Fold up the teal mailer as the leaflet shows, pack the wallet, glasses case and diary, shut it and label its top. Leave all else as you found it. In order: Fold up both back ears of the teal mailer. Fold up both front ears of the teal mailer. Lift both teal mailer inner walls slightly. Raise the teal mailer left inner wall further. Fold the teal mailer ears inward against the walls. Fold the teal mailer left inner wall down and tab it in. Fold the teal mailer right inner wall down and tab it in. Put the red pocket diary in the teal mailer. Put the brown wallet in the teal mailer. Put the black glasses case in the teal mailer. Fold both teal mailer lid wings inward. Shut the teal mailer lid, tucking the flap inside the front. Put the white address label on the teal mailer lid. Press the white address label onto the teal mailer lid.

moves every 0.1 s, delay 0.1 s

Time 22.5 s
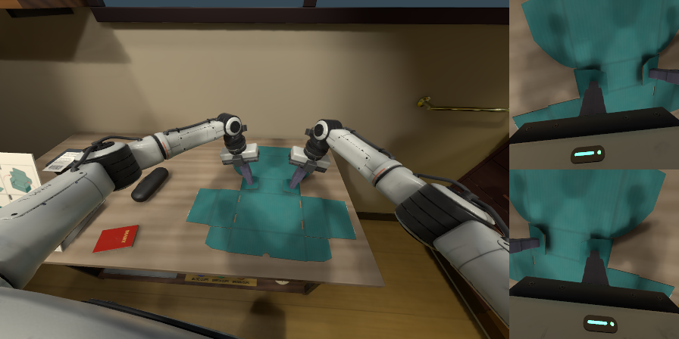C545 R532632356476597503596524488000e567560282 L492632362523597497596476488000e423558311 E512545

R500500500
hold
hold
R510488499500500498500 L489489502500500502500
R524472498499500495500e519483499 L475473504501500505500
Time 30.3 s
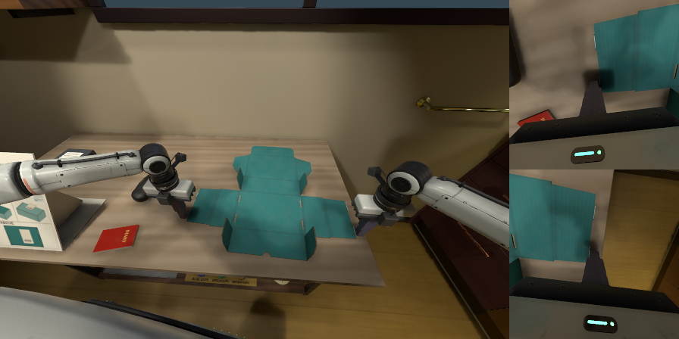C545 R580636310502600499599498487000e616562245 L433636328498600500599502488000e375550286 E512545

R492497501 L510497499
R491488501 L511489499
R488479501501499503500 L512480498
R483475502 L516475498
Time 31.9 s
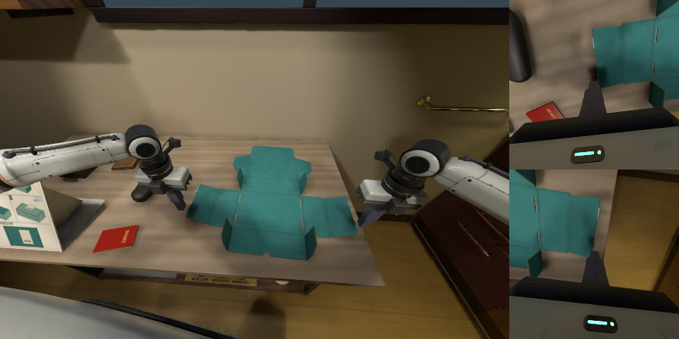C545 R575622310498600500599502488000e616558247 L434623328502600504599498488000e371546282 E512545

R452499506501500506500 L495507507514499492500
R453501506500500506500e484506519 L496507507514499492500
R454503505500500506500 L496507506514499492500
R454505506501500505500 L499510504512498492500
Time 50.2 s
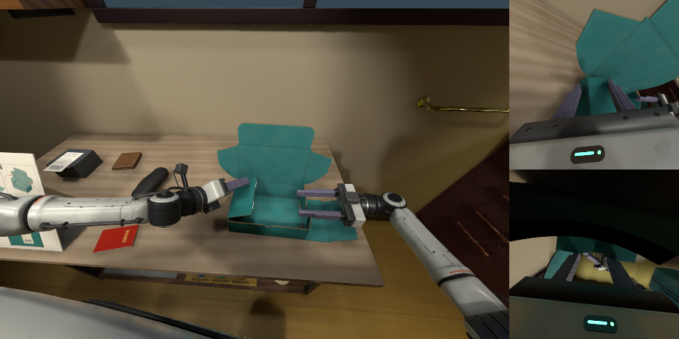C545 R530615326401511513488503401064e593592245 L482614345553551568575435490064e376560284 E512545

hold
L502505501501500510497
L504509501502499519496
L505510501503499522500
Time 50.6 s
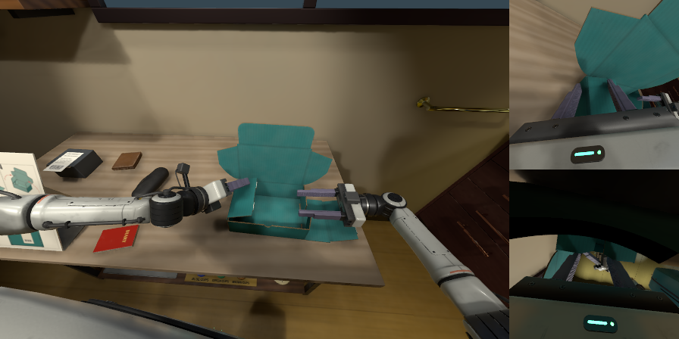C545 R530615326401511513488503401064e593592245 L483614345550553568579439490064e378561285 E512545

L504510500503500521496e529504525
L504511501503500520500
L504513501503500520495
L502515502503500519500
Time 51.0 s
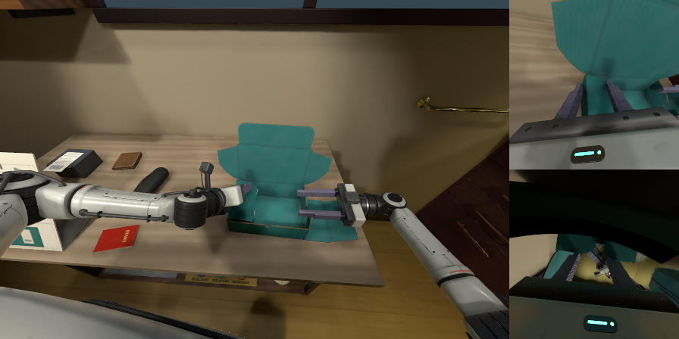C545 R530615326401511513488503401064e593592245 L484618345529562573594469488057e390563296 E512545

L502516502503500516492
L500517502503500513500
L500519501502501510490
L497517502501501505488
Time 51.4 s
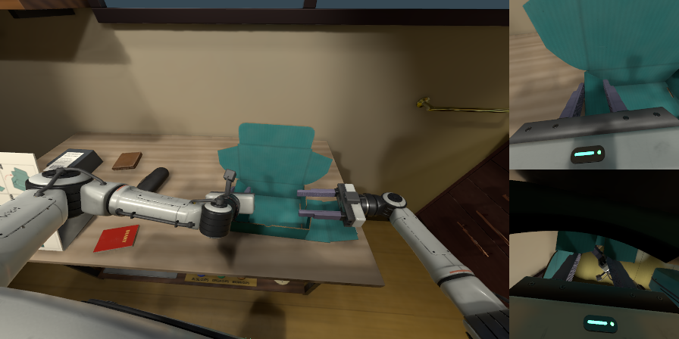C545 R530615327401511513488503401064e593592245 L484622346512562578599496488045e402567301 E512545

L497515501502501500490e498503498
L494508503506500498490
L493504504508499499490
L493503505505499500490
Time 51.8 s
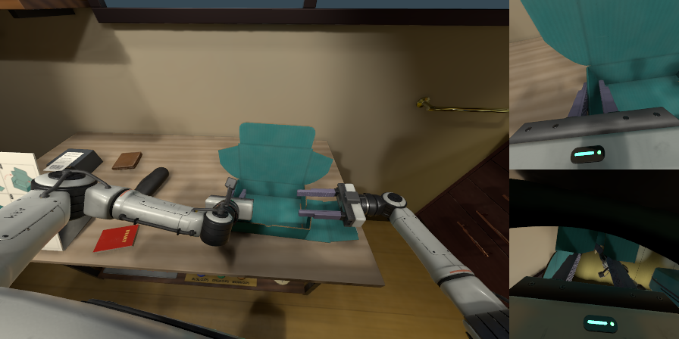C545 R530615327401511513488503401064e593592245 L481625346511557581599500486024e402568301 E512545

L496502504502499500491
L497502504
hold
hold
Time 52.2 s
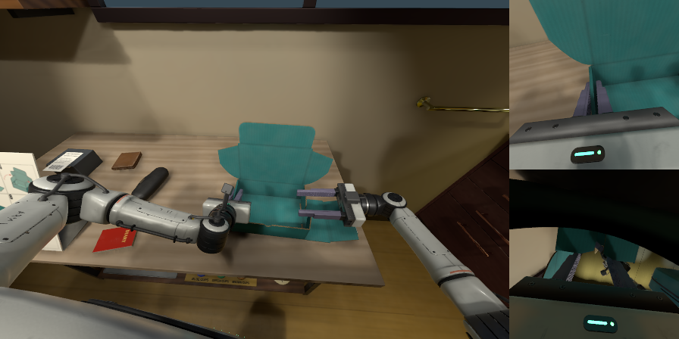C545 R530615326401511513488503401064e593592245 L480625346512553584599500486012e400569300 E512545

L499502504500498500497
hold
L499502504
hold
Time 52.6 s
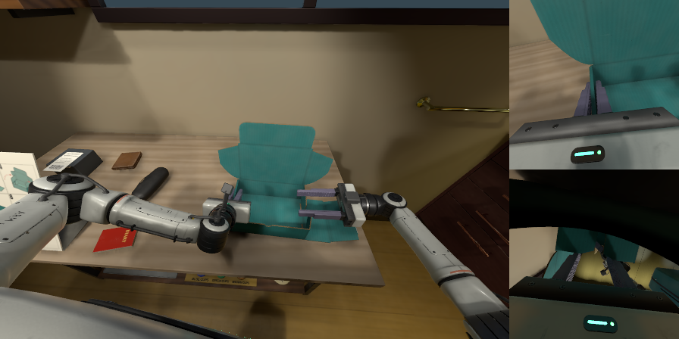C545 R530615326401511513488503401064e593592245 L480625346512554584599500486011e400569300 E512545

hold
hold
hold
L499506504
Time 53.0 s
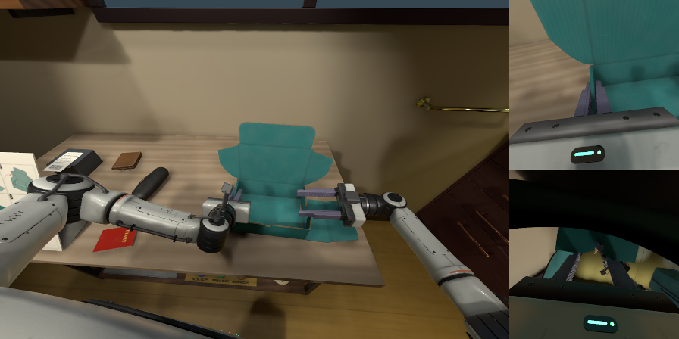C545 R530615326401511513488503401064e593592245 L480625346512554584599500486010e400569300 E512545

L499511504
L499515504
L499519504
L500522503
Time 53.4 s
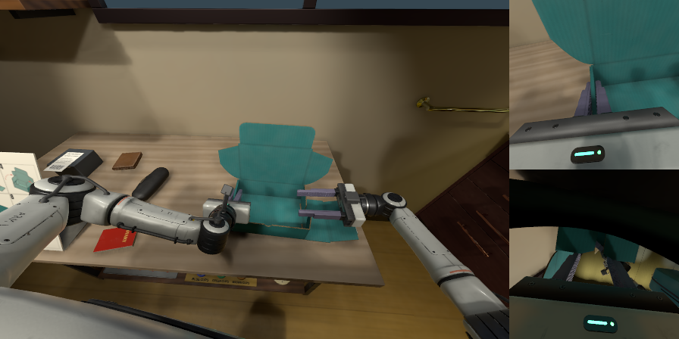C545 R530615327401511513488503401064e593592245 L480627347511552585599500487010e401571299 E512545

L500523502
hold
L500519503
hold
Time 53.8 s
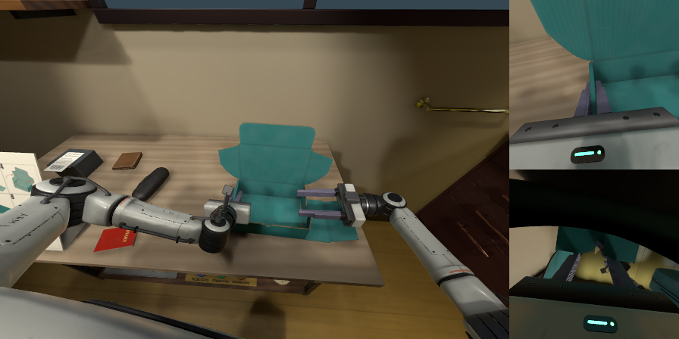C545 R530615327401511513487503401064e593593246 L480629347511555583599500487010e401571300 E512545

L500516504503499500500
hold
R496508499 L500515503502499500500
R495501500499499498500 L500513503501499500500
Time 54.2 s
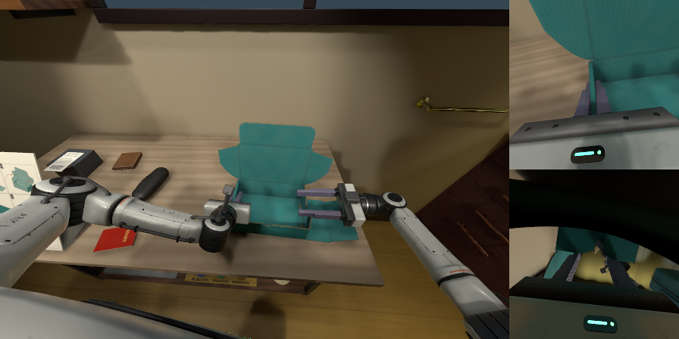C545 R530615327401511513487503401064e593592246 L480629347511555582599500487010e401571300 E512545

R505488499502499496500 L500512502501499500500
R519476499506498493491e521485496 L500510502501499500500
R526485500513496487500e522479501
R525503501518493481484
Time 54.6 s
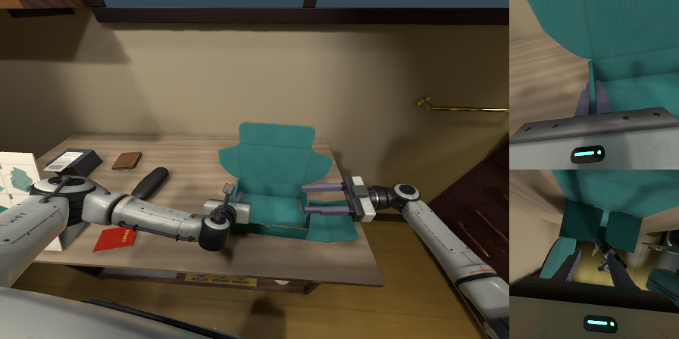C545 R534608326403520511491510401065e597589244 L480629346511557581599500486010e400570299 E512545

R524511502520493478500
R524512503521493477477
R526511503521493477500
R526511504521493477470
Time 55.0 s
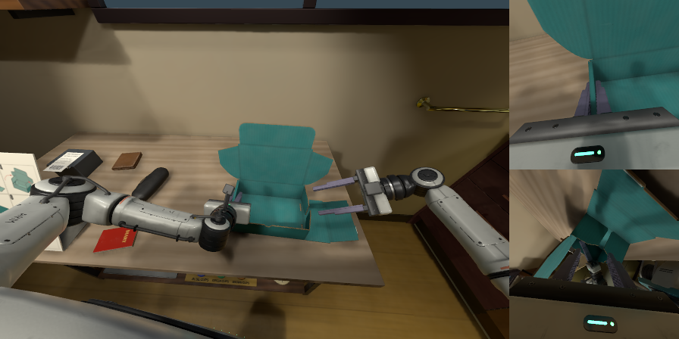C545 R547613326416552513513544411065e606581242 L480630346511557581599500486009e401570299 E512545

R526510504521492476500
R526510504521493477472
R527510505520493477500
R527509505520493477492
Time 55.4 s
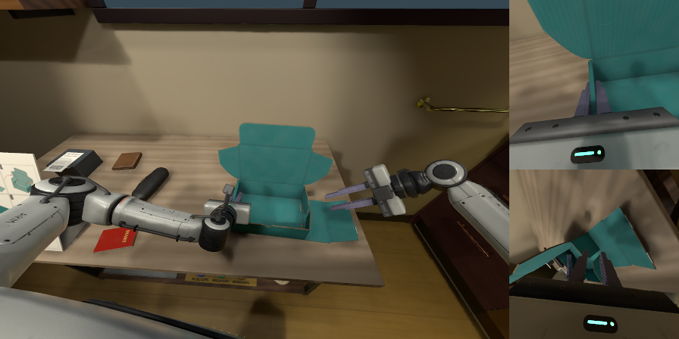C545 R558617327437574525542559431028e613576237 L480630346511557581599500486009e401570299 E512545

R527507506521493477500
R526508505521493477494
R526507505520493477500
R527506506520493477494
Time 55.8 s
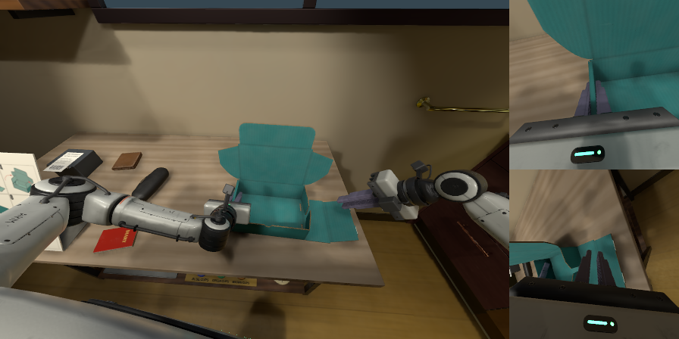C545 R569620329459581542567558454014e617573230 L480630346511557581599500486009e401570299 E512545

R527505507521493477500
R527505506521493477493
R526504506521493477500
R523504506519494479500
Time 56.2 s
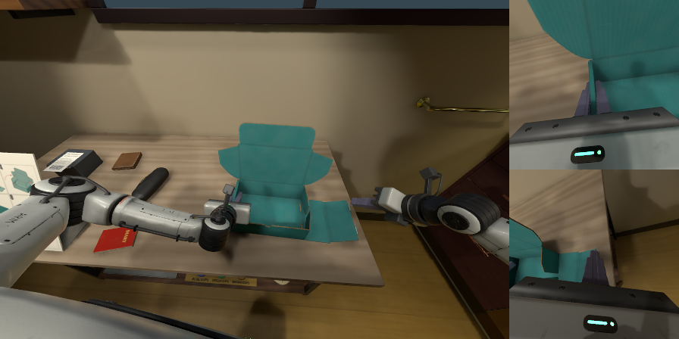C545 R581621331482574564589540479000e621570219 L480630346511557581599500486010e401570299 E512545

R510513504511496487500
R498523503504499496500
R493527503
R493525502
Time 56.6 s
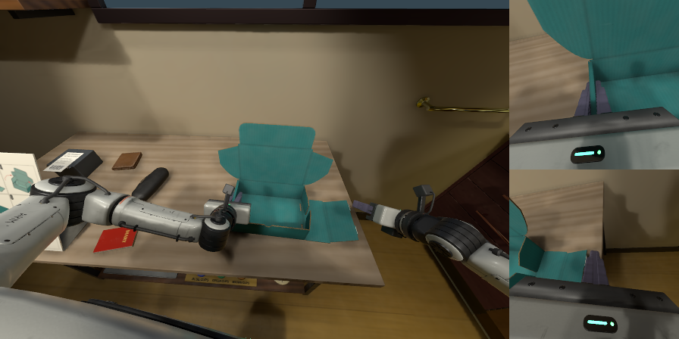C545 R583628332490567574595527488000e620572214 L480630346511557581599500486009e401570299 E512545

R496516501
hold
hold
hold
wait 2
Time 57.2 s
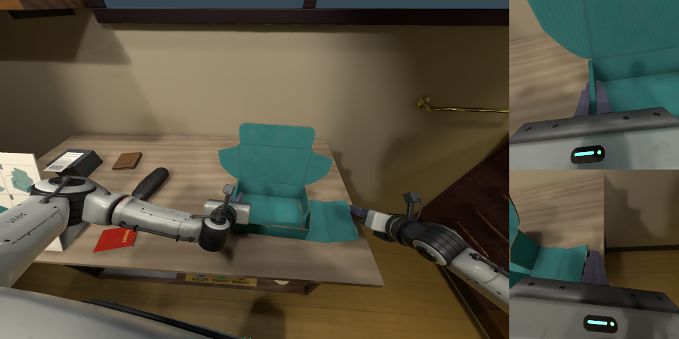C545 R582633332490567574595527488000e617577214 L480630346511557581599500486009e401570299 E512545

R501502502
R501502503
hold
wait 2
R496501499500501502500
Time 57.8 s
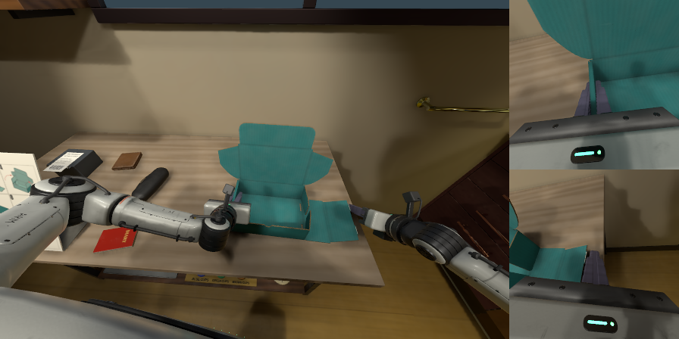C545 R582633333490567574595527488000e617577214 L480630346511557581599500486009e401570299 E512545

R492500499500501505500
R486494501501501513500e503495498
R481487503502501519500
R475487504502500517500
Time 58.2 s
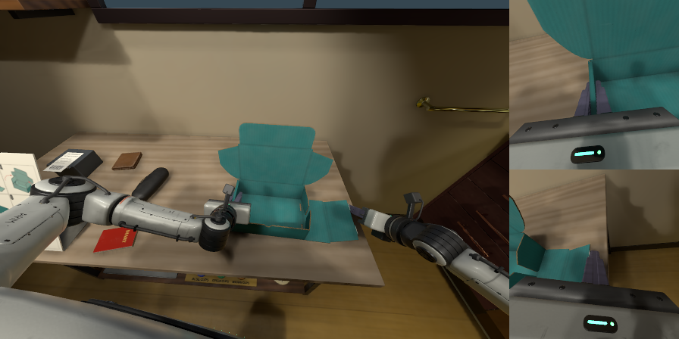C545 R579632332485565575592537487000e618576214 L480630346511557581599500486009e400570299 E512545

R474489504501500511516
R472490504501499508500
R471491504501499508540
R467491505502499514540
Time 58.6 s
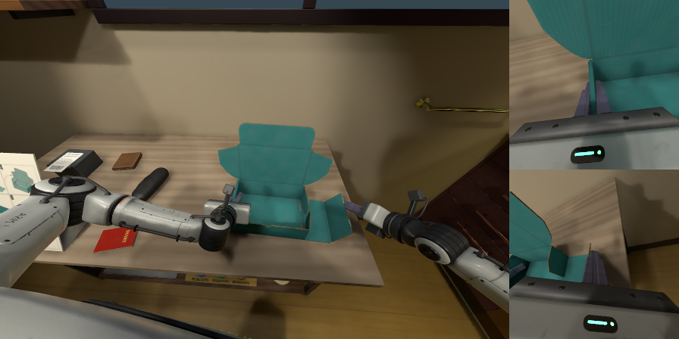C545 R569625334474558577583554488003e617577214 L480630346511557581599500487009e400570299 E512545

R470491505502500517539
R484492503502500511500
hold
R499501501
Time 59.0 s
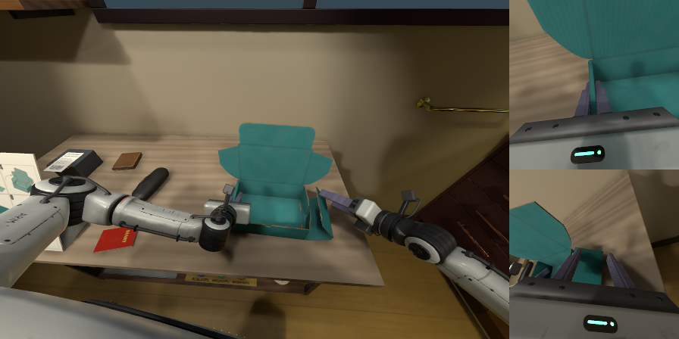C545 R558621335463550578571569490064e615580215 L480630346511557581599500486009e401570299 E512545

R498502501
R488498503500500502500
R477493504500500503500
R472491504
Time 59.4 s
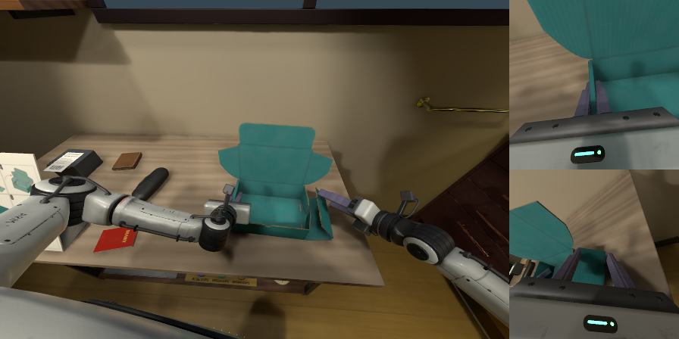C545 R556620336462549579570571490064e614582215 L480630346511557581599500486009e400570299 E512545

R472491504
R473493505
R475496505499500498500
R478498504500500494500
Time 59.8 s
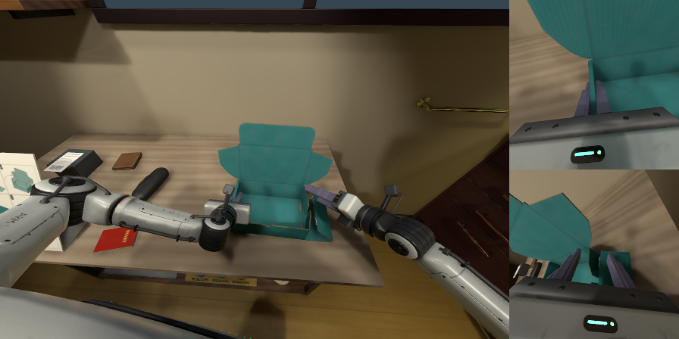C545 R544616337462548579569571490064e607589220 L480630346511557581599500487009e401570299 E512545

R482499504500501491497e485512515
R488503503499501486500
R494507502499501481495
R496508502499501479500
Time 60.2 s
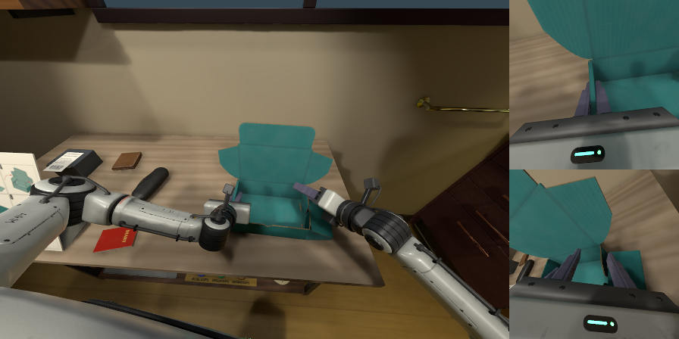C545 R536615338470554579579560489061e600595227 L480630346511557581599500487009e401570299 E512545

R497509502499501479497
R498509502499501479500
R500511502498500480496
R501512502499500481500
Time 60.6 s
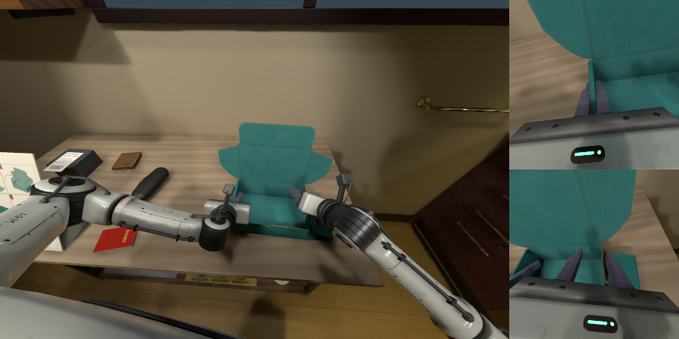C545 R535619339494562578595527486052e591598238 L480630346511557581599500487009e401570299 E512545

R501513502500500483492
R502514501500500486500e492501508
R504515501500500490489e496500504
R506514501501500495500e500501497
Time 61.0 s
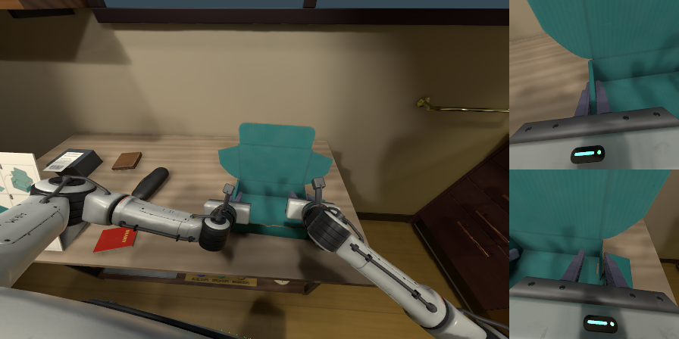C545 R535624339509562578599503486035e587598241 L480630346511557581599500487009e401570299 E512545

R507511501503500498486e504501493
R510504502506501499500
R510498503508501499490
R507498502506500499500
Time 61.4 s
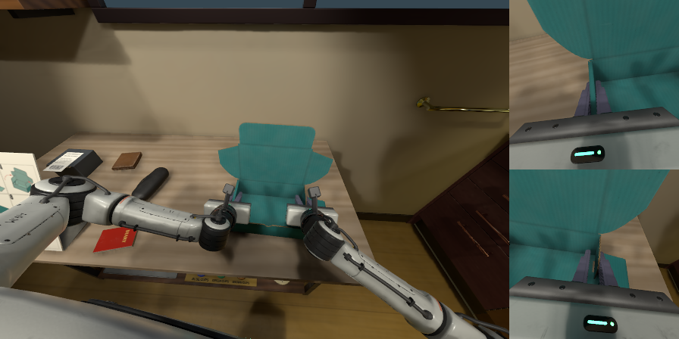C545 R538627339512557581599500486019e588599238 L480630346511557581599500487010e401570299 E512545

hold
R501501502
hold
hold
R501506501
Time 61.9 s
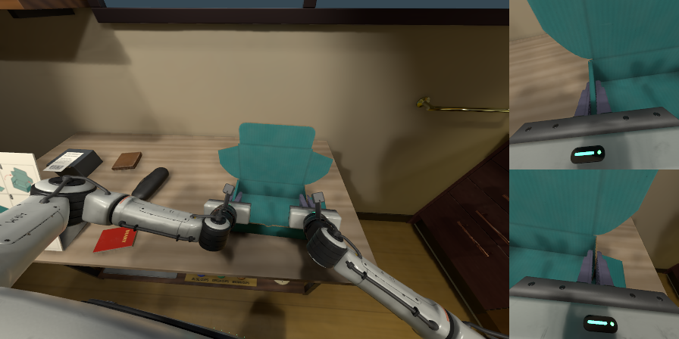C545 R540626339512553584599500486009e590599236 L480630346511557581599500487009e401570299 E512545

R501510501
R501513501
R500516500
R499518498
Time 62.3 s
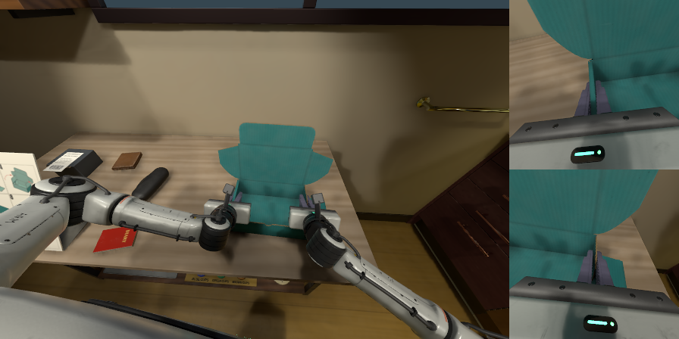C545 R540628340512552585599499486009e589599235 L480630346511557581599500486010e401570299 E512545

R500521497
R500522497
hold
hold
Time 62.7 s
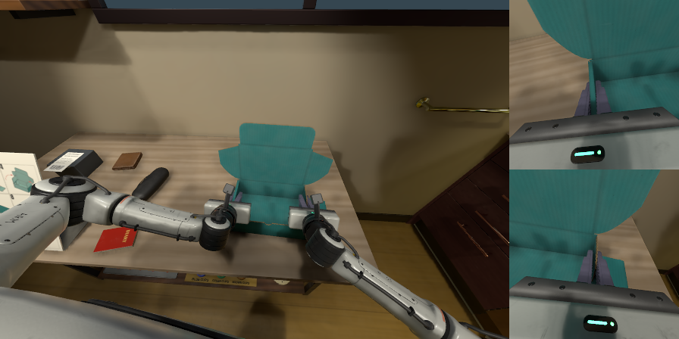C545 R540628341512552585599499486009e589600236 L480630347511557581599500486009e401570300 E512545

R501523497
R501525497
hold
hold
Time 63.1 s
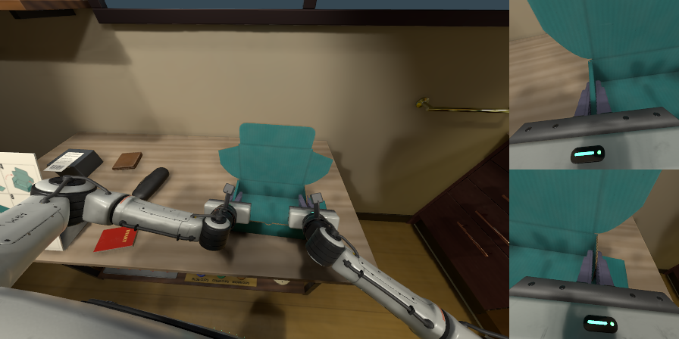C545 R540628341512553584599499487009e589600236 L480630347511557581599500486009e401570300 E512545

R501503502500500500500
hold
R500501503
hold
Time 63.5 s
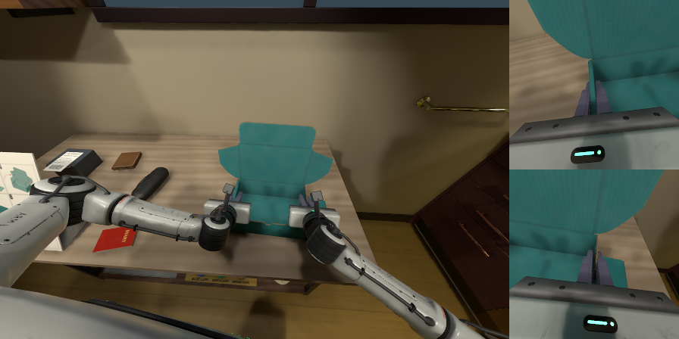C545 R540628340512554583599499487009e589599236 L480629346511557581599500486010e401570299 E512545

hold
R500502501499500500500
R500502501499500500500
hold
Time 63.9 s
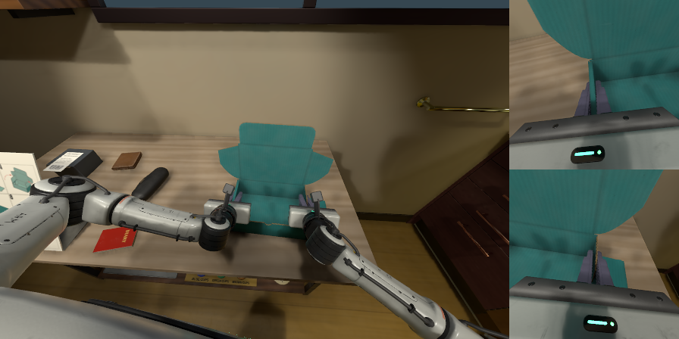C545 R540628341512554583599499487009e589599236 L480630346511557581599500486009e401570299 E512545

hold
R500501501500500500504
hold
hold
hold
